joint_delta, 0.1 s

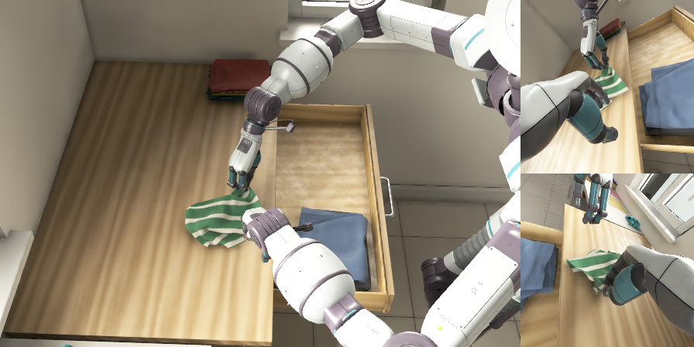R joints 86 55 -86 98 83 -39 -16, 706 -200 191, 1 0 -100, 57 82 1, 0, tips 21 54 150, 27 68 154, 6 63 151. L joints 80 44 -75 103 77 -51 -16, 665 47 225, 0 -1 -100, -35 94 -1, 60, tips 21 -18 153, 30 -98 154, 6 -98 155. Torso joints 495. Base. Camera 682 1061 1618, -1 -67 -74, -100 1 1

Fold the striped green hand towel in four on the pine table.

R500501500499500500502500t504523489i501479491m500497499 L500500500500500500500501t500500500i500500500m500500500 B500500500
